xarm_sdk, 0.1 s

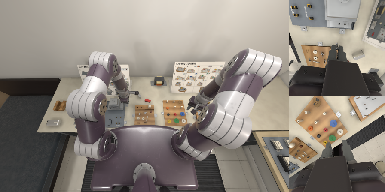R 309 -330 208, 1 0 -100, -47 -88 -1, 32. L 412 136 119, 1 -1 -100, 99 -11 1, 8. Base. Camera 32 -1 902, 48 0 -87, -1 -100 0
right.set_servo_cartesian([309.1, -329.7, 208.0, -179.6, -0.2, -28.2])
right.set_gripper_position(287)
left.set_servo_cartesian([411.5, 135.6, 119.5, 179.4, 0.4, 83.5])
left.set_gripper_position(70)
base.move(0.0, 0.0, 0.0)

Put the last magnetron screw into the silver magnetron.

right.set_servo_cartesian([309.2, -329.8, 208.0, -179.7, -0.2, -28.2])
left.set_servo_cartesian([414.4, 172.2, 113.0, 179.5, -0.1, 89.5])
left.set_gripper_position(0)
base.move(0.0, -0.2, 0.0)
